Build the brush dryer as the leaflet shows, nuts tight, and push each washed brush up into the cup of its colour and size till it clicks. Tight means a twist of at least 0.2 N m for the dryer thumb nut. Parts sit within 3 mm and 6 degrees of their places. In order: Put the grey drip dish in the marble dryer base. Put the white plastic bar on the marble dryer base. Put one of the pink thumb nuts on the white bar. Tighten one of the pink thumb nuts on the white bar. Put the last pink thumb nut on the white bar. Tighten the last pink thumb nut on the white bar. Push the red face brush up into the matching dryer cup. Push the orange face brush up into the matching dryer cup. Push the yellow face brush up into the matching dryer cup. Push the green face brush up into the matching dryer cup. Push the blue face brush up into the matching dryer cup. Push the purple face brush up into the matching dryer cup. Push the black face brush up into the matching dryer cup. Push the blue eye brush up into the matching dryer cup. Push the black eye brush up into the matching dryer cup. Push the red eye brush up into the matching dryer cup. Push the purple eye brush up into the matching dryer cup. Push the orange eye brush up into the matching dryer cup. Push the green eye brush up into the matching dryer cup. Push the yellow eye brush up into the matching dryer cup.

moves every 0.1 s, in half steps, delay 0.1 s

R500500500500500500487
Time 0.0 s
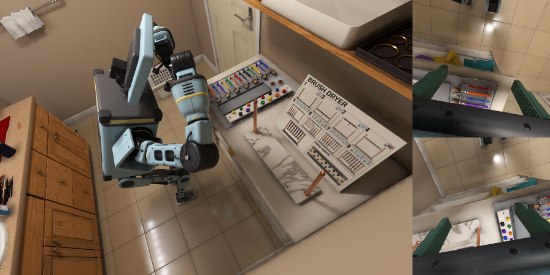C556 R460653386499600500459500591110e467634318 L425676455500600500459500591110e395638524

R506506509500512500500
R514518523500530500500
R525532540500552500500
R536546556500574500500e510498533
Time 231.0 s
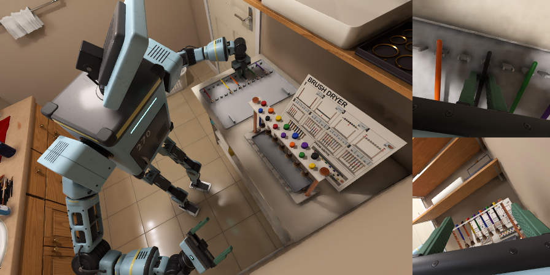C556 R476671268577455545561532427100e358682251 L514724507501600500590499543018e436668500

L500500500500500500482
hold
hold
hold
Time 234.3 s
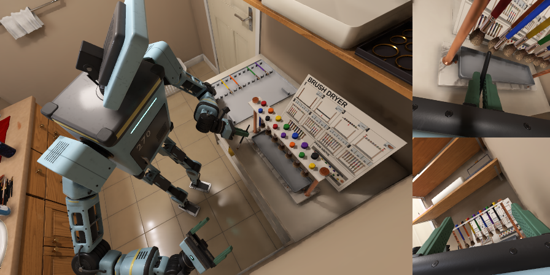C556 R476671268577455545561532427100e358682251 L510699376589546497514466407007e458698454

L524420457555496438500e501518426
L518434470544492450500e480522443
L513452481532492465500e487512463
L506476493517496482500e496504484
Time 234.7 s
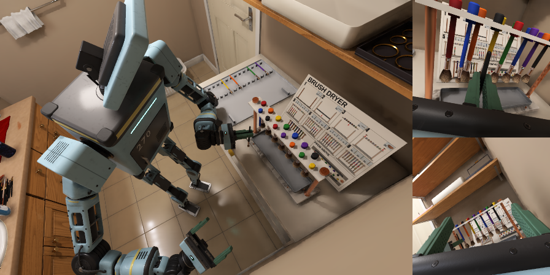C556 R476671268577455545561532427100e358682251 L515684367599505510510497401007e460701437

Le501500498
hold
hold
L520502503
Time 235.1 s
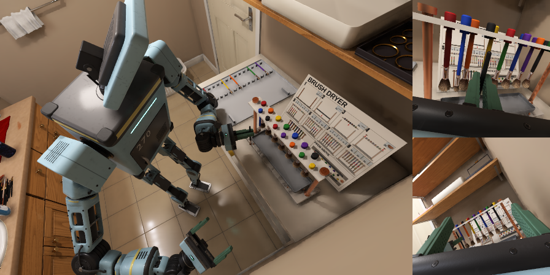C556 R476671268577455545561532427100e358682251 L515682367599499511511501401007e459701436

L542502505
L560500507
L566500509
L560500507
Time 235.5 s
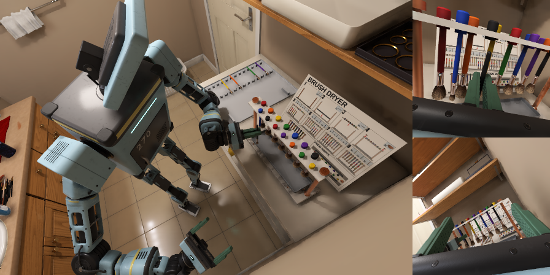C556 R476671268577455545561532427100e358682251 L525682368599499511511501401007e462700437

L546500506
L524500504
L508500502
hold
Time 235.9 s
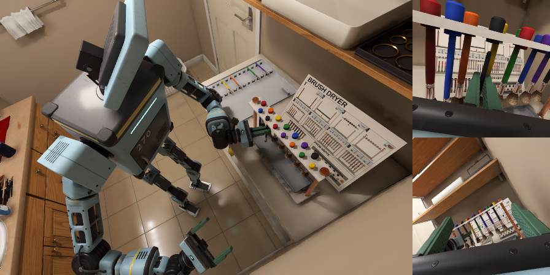C556 R476671268577455545561532427100e358682251 L533682369599499511511501401007e466697438

hold
L499486498
L497472497
L498464499
L499464502
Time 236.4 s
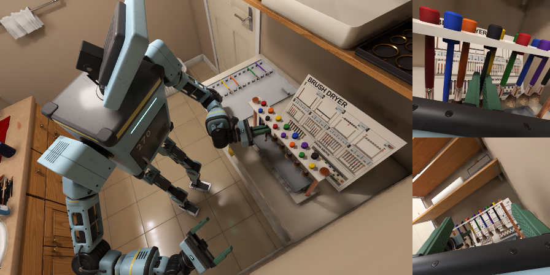C556 R476671268577455545561532427100e358682251 L533679369599499511511501401007e466697437

L500472500
L500480500
L500490500
hold
